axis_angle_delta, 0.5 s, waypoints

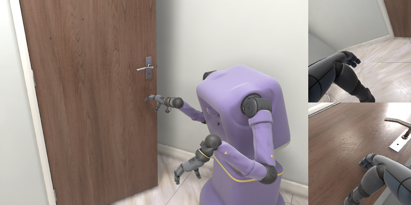R 532 -390 756, 46 -59 -66, 55 -40 73, 83, tips 17 -11 104, 26 92 107, 7 92 107. L 562 393 716, 1 0 -100, -100 0 -1, 83, tips 17 11 104, 26 -92 107, 7 -92 107. Camera 948 1339 1481, -23 -90 -37, -97 25 -1

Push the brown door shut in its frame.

right position: 0.0 -0.1 0.1; rotation: -0.01 -0.53 -0.85 0.2; thumb: 0.0 0.0 0.0
left position: 0.0 0.0 -0.1
